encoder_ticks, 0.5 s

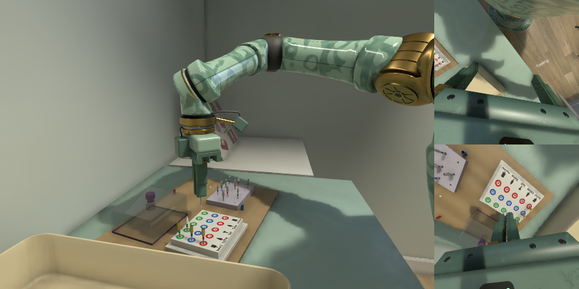R joints -40 108 40 110 122 -89 59, 443 -409 118, -1 -1 -100, 0 100 -1, 5. L joints 134 13 -81 119 -89 107 -106, 285 1 319, 0 0 -100, 0 100 0, 110. Torso joints 252. Base. Camera 611 65 335, -39 -89 -24, -92 40 0
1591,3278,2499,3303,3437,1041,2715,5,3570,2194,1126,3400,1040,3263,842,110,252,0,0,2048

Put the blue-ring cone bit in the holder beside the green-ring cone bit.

1514,3349,2499,3282,3393,1154,2711,0,3569,2195,1126,3401,1040,3262,842,110,252,0,0,2048
